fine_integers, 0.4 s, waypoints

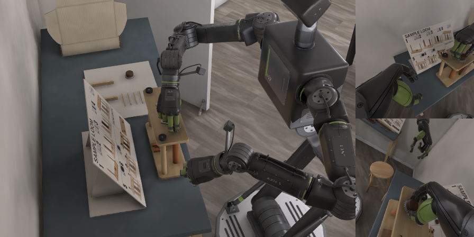R 444 -34 204, -1 1 -100, 34 94 1, 25, tips 16 25 124, 24 66 125, 6 66 124, -10 43 56, -22 42 51. L 437 215 228, -13 -44 -89, -97 23 3, 36, tips 15 -21 124, 24 -73 126, 6 -72 125, -10 -40 66, -21 -39 59. Base. Camera 779 1195 1410, -20 -71 -68, -96 28 0
44432,-3427,20408,-5378,-30849,-150,2545,1567,2547,12415,2367,6630,12468,586,6553,12382,-976,4259,5590,-2188,4185,5119,43675,21486,22760,16949,-21360,3809,3626,1483,-2131,12396,2365,-7276,12550,638,-7239,12493,-1023,-4012,6570,-2103,-3887,5925,0,0,0

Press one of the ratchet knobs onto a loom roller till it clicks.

44420,-3430,20582,-5371,-30842,-123,3250,1573,2050,12442,2351,7087,12489,588,6975,12402,-988,4244,5593,-2139,4156,5145,43661,21492,22742,16958,-21367,3795,3630,1420,-2058,12394,2376,-7290,12562,617,-7297,12518,-1031,-4050,6549,-2078,-3880,5952,-7,-6,-2
